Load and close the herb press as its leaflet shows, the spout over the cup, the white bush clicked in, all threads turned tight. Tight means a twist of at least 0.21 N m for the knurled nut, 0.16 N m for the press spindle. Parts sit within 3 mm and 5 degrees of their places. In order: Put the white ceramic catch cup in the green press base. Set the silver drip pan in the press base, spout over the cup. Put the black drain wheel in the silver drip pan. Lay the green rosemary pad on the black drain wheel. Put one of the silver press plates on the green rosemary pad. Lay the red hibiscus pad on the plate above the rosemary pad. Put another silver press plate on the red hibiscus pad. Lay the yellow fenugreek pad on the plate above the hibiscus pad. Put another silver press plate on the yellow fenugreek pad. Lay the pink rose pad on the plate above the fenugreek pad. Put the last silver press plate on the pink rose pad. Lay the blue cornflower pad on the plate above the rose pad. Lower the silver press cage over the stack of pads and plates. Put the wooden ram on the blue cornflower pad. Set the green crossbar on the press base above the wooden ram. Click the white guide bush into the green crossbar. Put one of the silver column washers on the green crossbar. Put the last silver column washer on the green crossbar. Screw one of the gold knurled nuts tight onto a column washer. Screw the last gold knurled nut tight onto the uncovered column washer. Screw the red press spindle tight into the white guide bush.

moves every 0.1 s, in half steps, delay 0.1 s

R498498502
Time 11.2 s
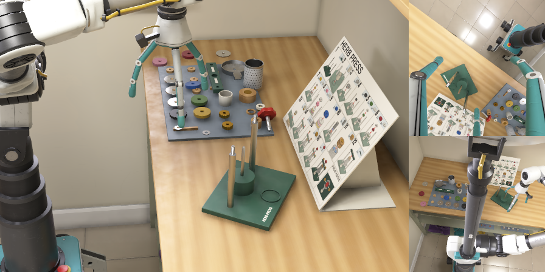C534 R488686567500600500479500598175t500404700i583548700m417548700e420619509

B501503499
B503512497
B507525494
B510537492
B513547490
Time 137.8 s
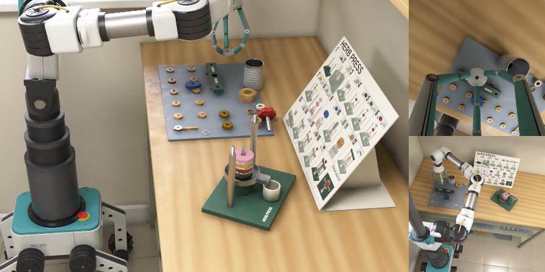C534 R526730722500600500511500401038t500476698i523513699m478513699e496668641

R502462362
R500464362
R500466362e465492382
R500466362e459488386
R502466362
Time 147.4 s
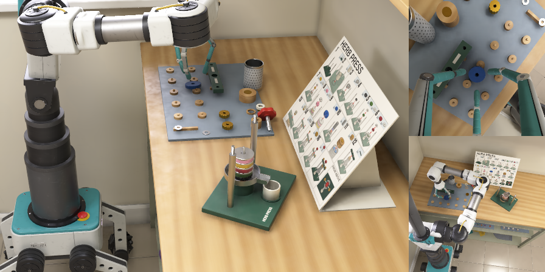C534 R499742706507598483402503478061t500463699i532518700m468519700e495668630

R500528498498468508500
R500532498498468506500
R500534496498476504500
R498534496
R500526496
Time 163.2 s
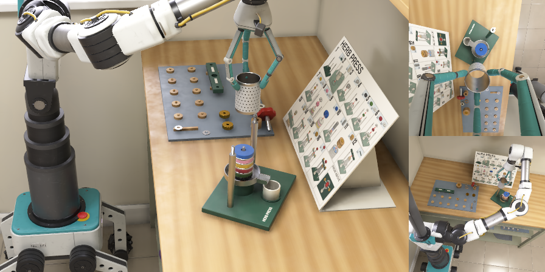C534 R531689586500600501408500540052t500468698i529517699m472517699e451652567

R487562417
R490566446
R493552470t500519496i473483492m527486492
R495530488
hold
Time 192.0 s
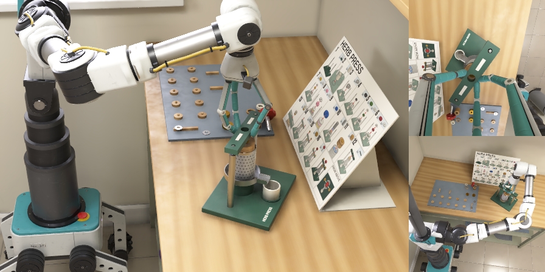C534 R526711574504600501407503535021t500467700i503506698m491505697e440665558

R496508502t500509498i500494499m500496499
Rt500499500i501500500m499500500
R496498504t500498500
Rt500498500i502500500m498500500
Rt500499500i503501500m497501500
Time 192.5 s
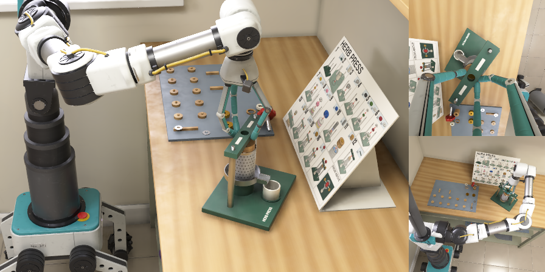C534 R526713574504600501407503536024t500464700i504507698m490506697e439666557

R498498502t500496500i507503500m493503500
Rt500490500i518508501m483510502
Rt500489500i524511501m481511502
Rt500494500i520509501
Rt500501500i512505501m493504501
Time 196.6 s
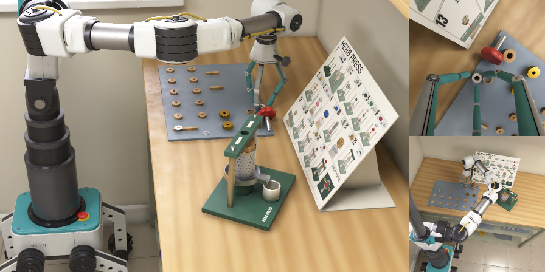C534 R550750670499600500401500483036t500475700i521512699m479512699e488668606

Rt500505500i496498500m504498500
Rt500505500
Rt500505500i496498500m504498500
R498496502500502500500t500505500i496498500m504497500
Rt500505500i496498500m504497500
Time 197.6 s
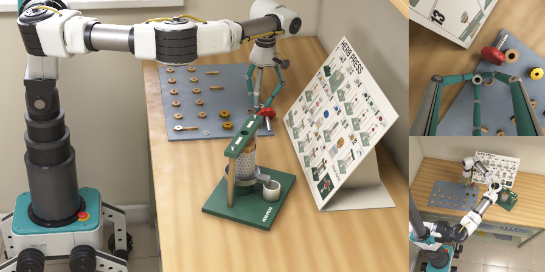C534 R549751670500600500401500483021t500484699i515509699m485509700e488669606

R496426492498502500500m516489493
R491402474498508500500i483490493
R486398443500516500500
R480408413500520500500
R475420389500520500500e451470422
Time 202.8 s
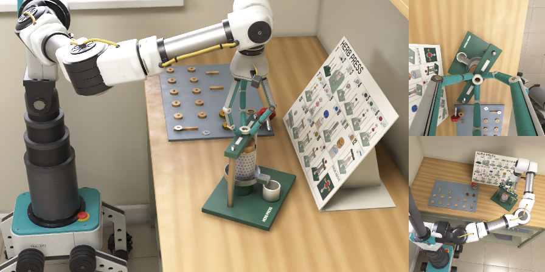C534 R530709573500600500408500540023t500484699i516510700m484510700e445662561

Rt500498500i502501500
hold
Rt500498500i501500500
R496488504t500498500e500492502
R494472504t500498500i501500500
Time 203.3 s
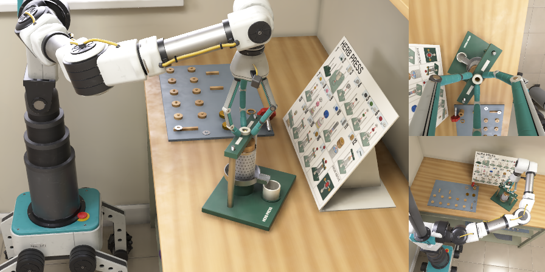C534 R530709573500600500408500540029t500480699i518511699m482511699e445662561

R494466504t500505500i496497500m504497500
Rt500511500i491494500m508495500
Rt500502499i496497499m503498499
Rt500506498i490494497m510494497
Rt500503501i498499501m502499501
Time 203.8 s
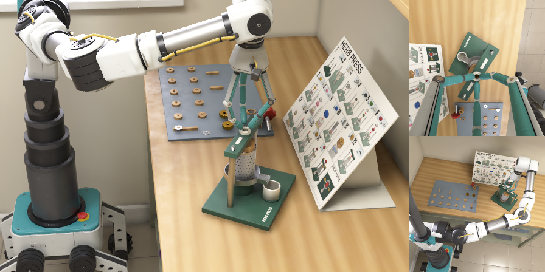C534 R530705573500600500408500540014t500486698i511506698m488507698e445660561

Rt500501501i498499501
Rt500497501i503502501m497502501
Rt500504498i493496497m507496497
R498500502t500502500i500500501m501499500
R498510502t500502499i497498499m503498499
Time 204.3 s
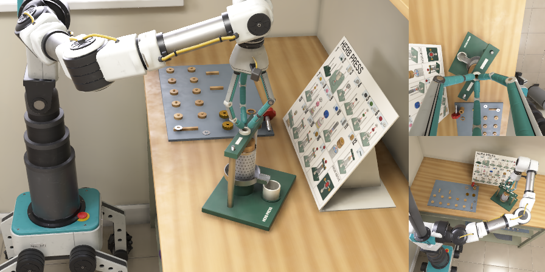C534 R530705573500600500408500540003t500491698i506503698m494504698e445660561

R498518502t500506498i492495497m508495497
R496524502t500500501i502501501m498501501
R496520502
R496514504t500497502
Rt500496502i504503502
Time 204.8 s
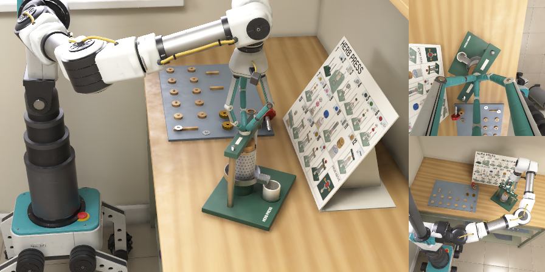C534 R530708573501600500408501540001t500493698i505502698m494503698e445661561

Ri505504502m496503502
Rt500495502i506504502m495504502
Rt500495503i506505502m495504503
Rt500494503i507505503m494505503
R498518500i508506503m493505503
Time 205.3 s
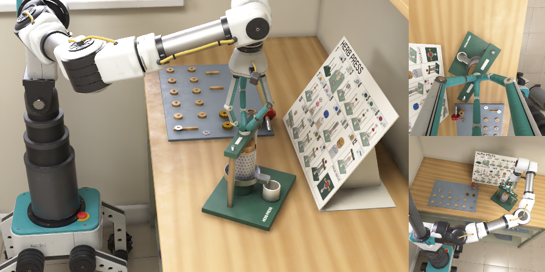C534 R530708573501600500408501540001t500493698i506503698m494503698e445661561

R498520500t500493503i508506503m493505503
R498524500t500492504i509506504m492506504
R498526502t500491504i509506504
Rt500490504i510507504m491506504
Rm490506504
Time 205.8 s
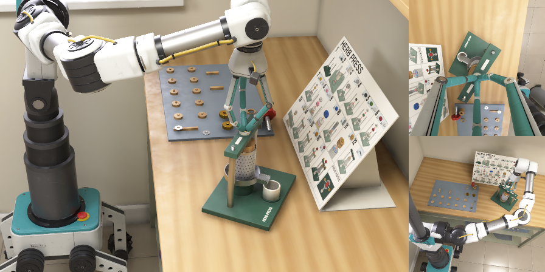C534 R530708573502600500408501540001t500493698i506503698m494504698e445661561

Rt500489505i511507504
Rt500488505i512508504m489507504
Rt500487505m488507504
Ri513508505
R498518500t500482504i516510504m484509504
R498500500t500481505i518511505m483510505
R498480500t500480505m482511505
R498460500t500490503i515509504m485509504
R496450504t500508498i496498499m492504502
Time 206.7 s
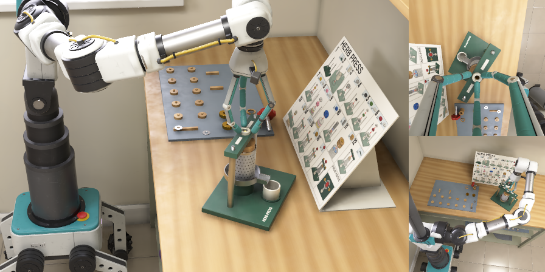C534 R530707573500600500408500540030t500475703i520512702m486509701e445661561

R494458506t500512497i489493497m508495498
Rt500509497i489493497m511493497
Rt500504498i494496498m509494497
hold
R496496502m502499499
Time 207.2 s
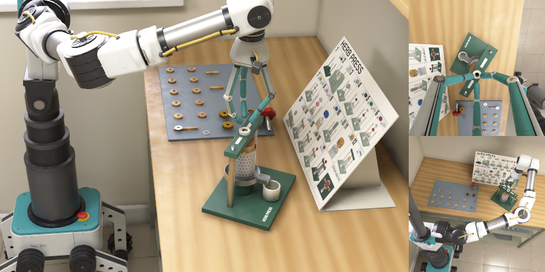C534 R530701573500600500408500540016t500486700i512507700m487507700e446659562

hold
hold
Rt500496501i503502501m497502501
Rt500476506i520512506m480512506
Rt500447506i546526506m454527506
Rt500436500i560534499m440535499
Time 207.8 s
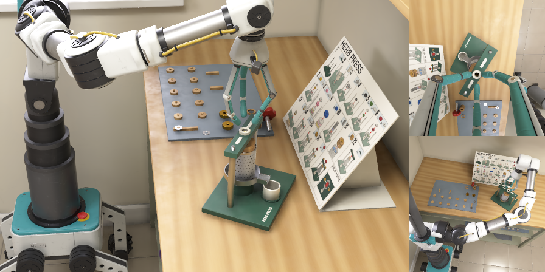C534 R530701573500600500408500540044t500470704i524514704m476514704e446659562

Rt500445494i550529494m450529494
Rt500469494i528516493
hold
hold
hold
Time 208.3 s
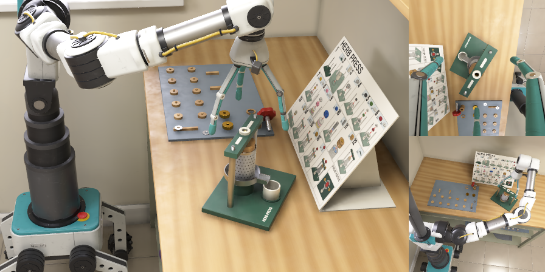C534 R530701573500600500408500540175t500404700i583548699m417548700e446659562

R491498526500502500500t500506500i495497500m504497500
R482500549500504500500t500511500i490495500m509494500
R475500573500506500500t500511500i490494500m509494500
R471500583500508500500t500511500i490494500m509495500e496500498
R468502589500508500500t500511500i490494500m509495500e494498498
R468502591500508500500t500511500i490494500m509495500
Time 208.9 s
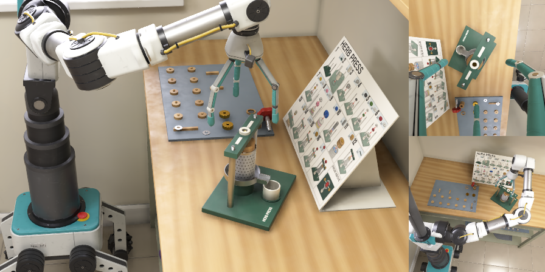C534 R527701582500600500410500543153t500417700i571541700m428541700e445659562

R466502593500508500500t500510500i490494500m509495500
R466502593t500511500i490494500m509495500
R468504593502506500500t500511500i490494500m509495500
R468508591502508500500t500510500i490494500m509495500
R470522585502508502500t500511500i490494500m509495500
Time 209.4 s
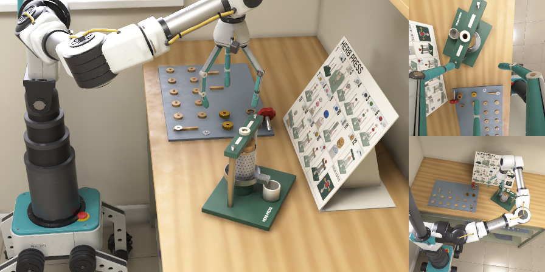C534 R520703602501600499412501548113t500437700i553531700m444532700e446658562

R473540577502508502500t500511500i490494500m509495500
R475556567500508500500t500511500i490494500m510495500
R478566559500508500500t500511500i490494495m510495500e502512498
R478570555t500512490i489494485m510494498
R480572555502506500500t500512479i490494475m510494487
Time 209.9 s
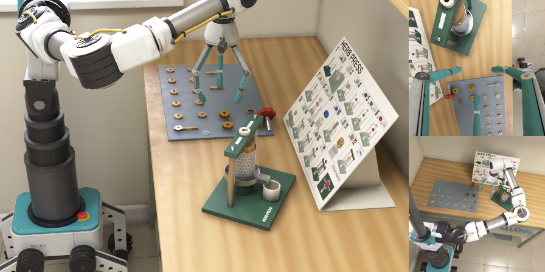C534 R516713617500600499415501553077t500455700i536521697m459524700e448660563

R480574555502508500500t500512470i490495474m510494477
R480574555502508500500t500511478i492495483m510494471
R480574553500508500500t500511489i492496493m509495481
R480574553500508500500t500503498i498499499m509495491
R480574553t500504500i497498500m502499498
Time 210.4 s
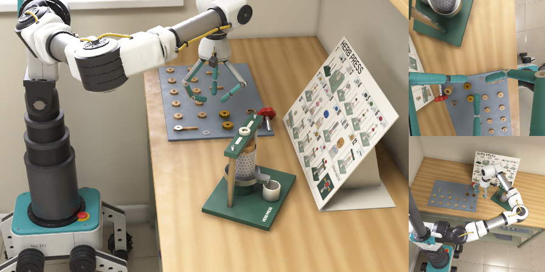C534 R512726627500600500418500557040t500474668i522512668m475514669e450662564

R480574553502506500500m503498499
R482578549502508500500t500504498i496498498m502499498
R484580541t500501500i499500500m502499500e520516509
R489574530500506500500
R493564518
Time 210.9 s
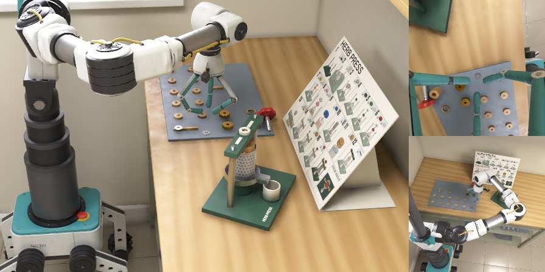C534 R509743636500600500421500561030t500479667i518510667m481511667e455666566

R496542508
R496522504
hold
hold
hold
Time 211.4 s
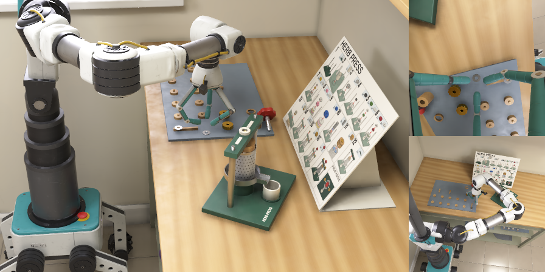C534 R509752639500600500422500562031t500478668i518511667m481511667e457668567

R500518502
R500536504
R500550504
R500548504
R498532502
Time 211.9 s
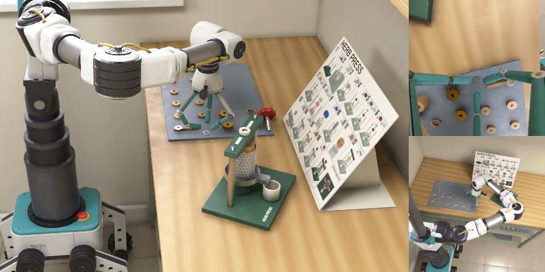C534 R509756639500600500422500562031t500478668i518511667m481511667e458669568

R498516502t500503500i498498500m502499500
Rt500505500i496497500m504497500
Rt500505500
Rt500505500i496498500m504497500
Rt500504500i496498500m504498500
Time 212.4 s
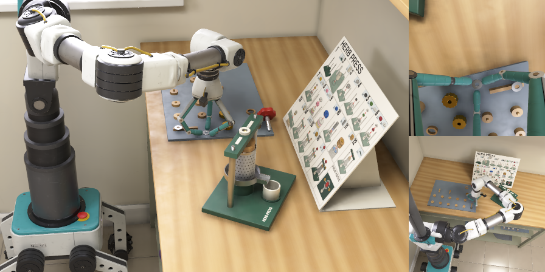C534 R509761639500600500422500562022t500483667i515508667m484509667e459671568

Rt500504501i496498500m504498500
Rt500504501i499500500m501500500
Rt500504501
Rt500505500
Rt500501500i498498499m502498499
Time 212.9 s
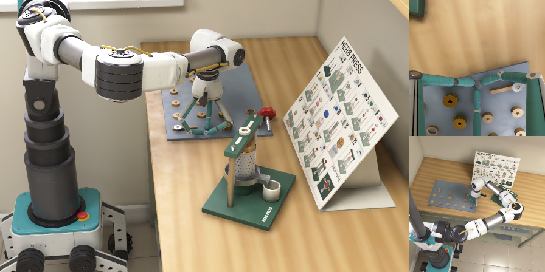C534 R509760639500600500422500562015t500489667i513508668m486508668e459671568

Rt500502498i494496497m506496497
Rt500503497i493495496m507495496
Rt500503498i493496496m507496496
hold
Rm506497497
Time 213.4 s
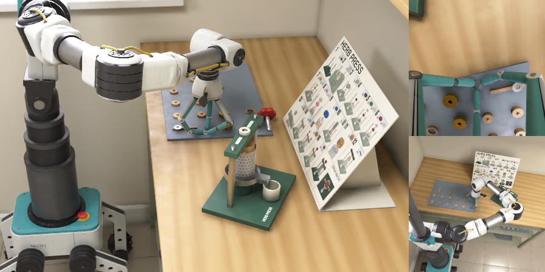C534 R509761639500600500422500562015t500489667i513507668m486508667e459671568

R498488500
R498462500
R500432492500502500500
R503404472500506500500e467474479
R506394444500508500500
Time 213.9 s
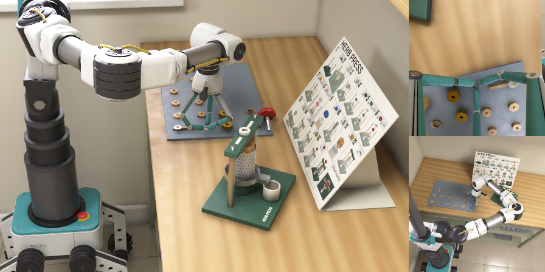C534 R509752637500600500422500563015t500489667i513507668m486508668e457669567

R509394418500510500500
R514400400500510500500
R517404391500510500500
R517406387500510500500
R517406387498510500500
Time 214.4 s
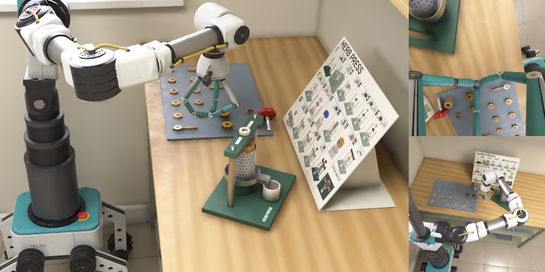C534 R513732618500600501427500568015t500489667i513507668m486508668e445667560

R515408385498510500500
R517412383498510500500
R517422377498510500500e470492489
R519434371498510500500i493498497m507497497
R520444367498510500500
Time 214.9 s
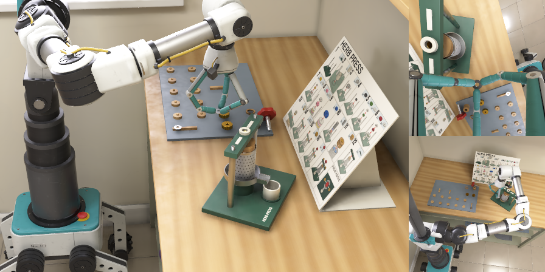C534 R516717595500600501431500573015t500489667i513507668m486508668e439666557

R520454363498510500500
R520460363498510500500
R520464367498512500500
R517468379498512500500
R514474402498510500500
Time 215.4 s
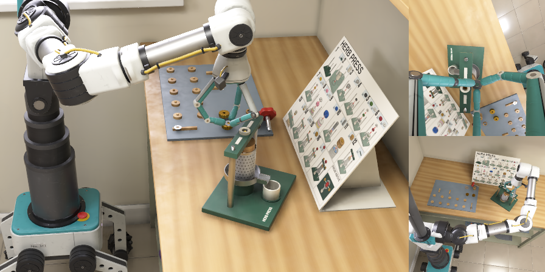C534 R521708567500600501437499578015t500489667i513508668m486508668e437665556

R509480430498508500500
R504488462
hold
hold
hold
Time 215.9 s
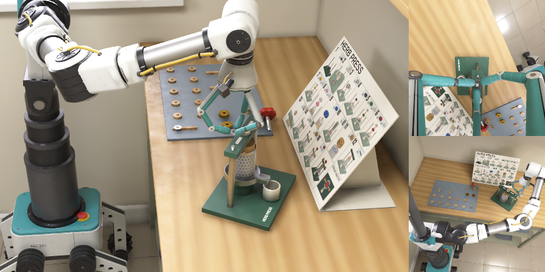C534 R522706555499600501440499580015t500489667i513508668m486508668e438664557

hold
R498508504
R496522506
R496540506
R496550504
R498548504
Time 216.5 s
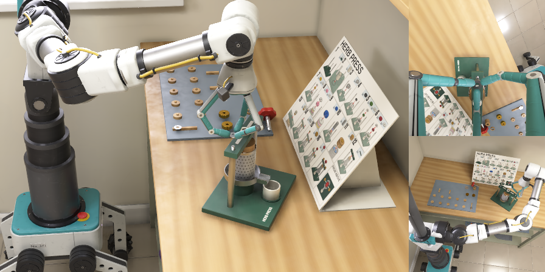C534 R522709556499600500441500580015t500489667i513508668m486508668e438665557

R496540504t500502499i495498498m506498498
R498526504t500501499i498499499m502499499e492506498
R496514502t500499500i501500500m499500500
R498504502t500499500i502500500m498500500
Rt500498500i502501500m497501500
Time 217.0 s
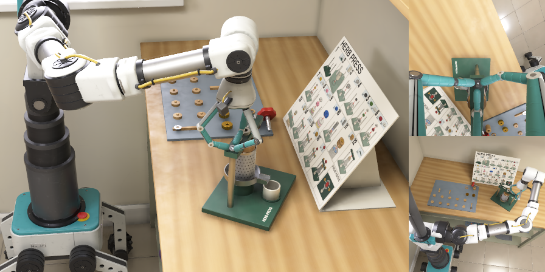C534 R522717556499600500441500580015t500488667i513508668m486508668e436668555

Rt500497500i503502500m497502500
Rt500493500i504503500m494504500
Ri503502500
Rt500495501m495503501
R498484502m497502501
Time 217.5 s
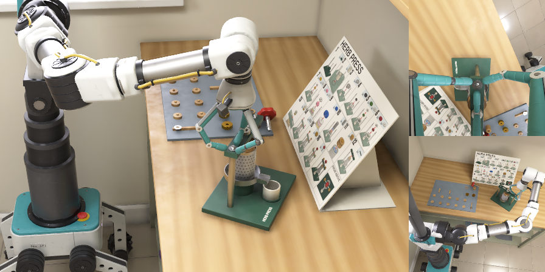C534 R522717556500600500441499580027t500482667i517510668m481511667e436668555

R498460502
R491444518500494498500t500498500i501500500
R482440543500484498500m502499500
R469460575500474500500
R458490600500468500500
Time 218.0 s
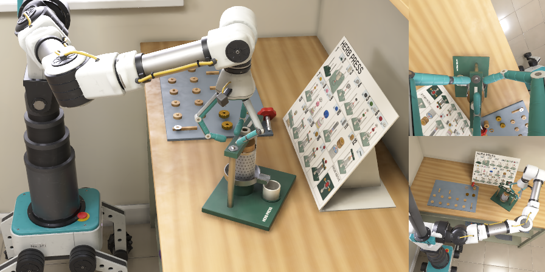C534 R521710559500600500437500577032t500478668i519510668m479512668e436666556

R451516616500464500500
R449530624500462500500
R449538624500462500500
R449546622500462502500e488512496
R449556620502464502500e490510496
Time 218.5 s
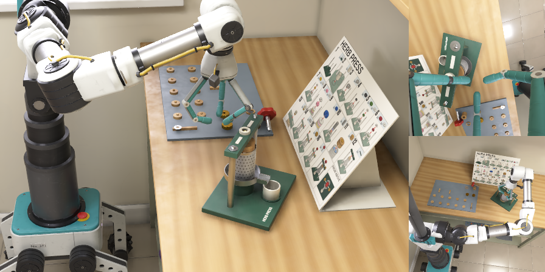C534 R512714583501600499419501559031t500478668i519510668m481511668e432669554

R451562616502464502500
R451566616502464500500
R451568614502462500500
R451568614502462500500
R451568614502462500500
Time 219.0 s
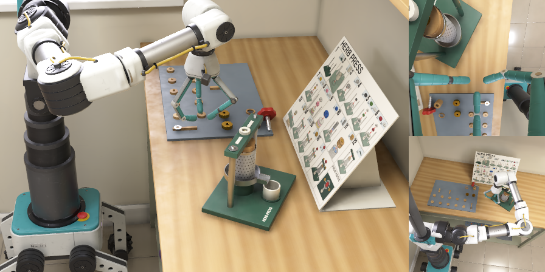C534 R504726604500600499408501538031t500478668i519510668m481511668e433670554

R453568614502464500500
R453568614502462500500e537492520
R453566612502462502500
R455564608502462502500
R460556594502464500500
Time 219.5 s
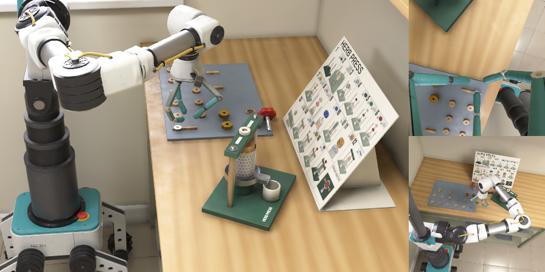C534 R495740627500600499401500513031t500478668i519511668m481511668e440669557

R467546577502464500500
R476530553502470500500
R485516531502480500500
hold
hold
